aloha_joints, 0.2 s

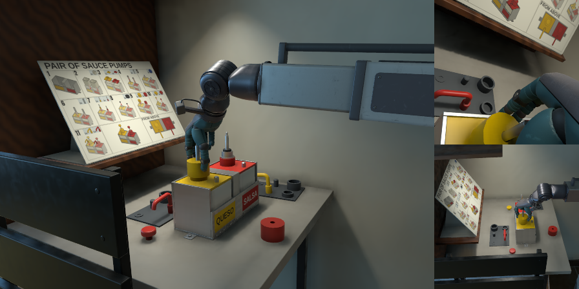R joints 4 94 143 -23 -65 41, 763 -107 166, 0 1 -100, 75 -66 0, 49, tips 14 11 122, 24 74 123, 6 76 122, -8 31 78, -18 32 70. Torso joints 705. Base. Camera 385 603 388, 40 -89 -22, -91 -41 -3
[0.076, 1.638, 0.143, -0.404, -1.130, 0.724, 0.53, 0.014, 0.011, 0.122, 0.024, 0.074, 0.123, 0.006, 0.076, 0.122, -0.008, 0.031, 0.078, -0.018, 0.032, 0.070, 0.705, 0.000, 0.000, 0.000]

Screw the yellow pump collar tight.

[0.017, 1.635, 0.177, -0.599, -1.375, 1.199, 0.34, 0.017, 0.034, 0.118, 0.022, 0.060, 0.121, 0.006, 0.066, 0.120, -0.009, 0.030, 0.074, -0.016, 0.031, 0.066, 0.705, 0.000, 0.000, 0.000]
